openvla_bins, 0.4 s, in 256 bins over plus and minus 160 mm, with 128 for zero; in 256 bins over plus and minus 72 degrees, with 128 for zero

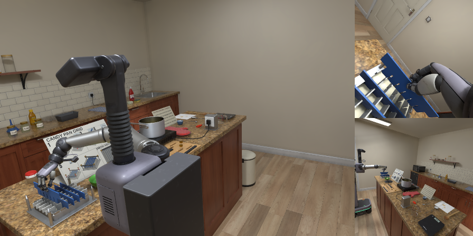R -570 311 1069, -2 99 16, -53 12 -84, 0, tips 12 35 104, 18 45 105, 5 45 105, -9 36 47. Base. Camera 657, -8 -96 -26

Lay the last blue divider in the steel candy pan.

128 128 128 128 128 128 0 128 128 128 128 128 128 128 128 128 128 128 128 128 128 128
